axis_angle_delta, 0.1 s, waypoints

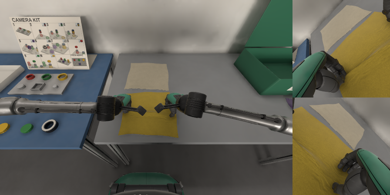R 436 -114 15, 2 1 -100, 99 13 2, 36, tips 15 20 124, 21 71 125, 4 71 125, -13 72 122, -27 73 109. L 433 91 14, 5 1 -100, -99 12 -5, 0, tips 15 -49 120, 20 -56 124, 4 -55 124, -12 -53 122, -28 -55 109. Base. Head 0 43. Camera 142 0 476, 63 0 -78, 0 -100 0

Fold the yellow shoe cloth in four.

right position: -0.1 -0.1 -0.1; rotation: -0.04 0.99 0.11 0.4; gripper: 3.0; thumb: 0.1 0.7 -0.1; index: 0.0 -0.4 -0.1; middle: 0.0 -0.2 -0.1; ring: 0.0 -0.6 0.0; little: -0.1 -0.6 0.0
left position: 0.1 0.0 -0.1; rotation: 0.06 1.00 0.01 0.5; thumb: 0.2 -0.7 -0.3; index: 0.0 0.8 -0.3; middle: 0.0 0.2 -0.1; ring: 0.0 0.0 0.0; little: 0.0 0.0 0.0
base: 0.0 0.0 0.0
head: 0.9 -0.1
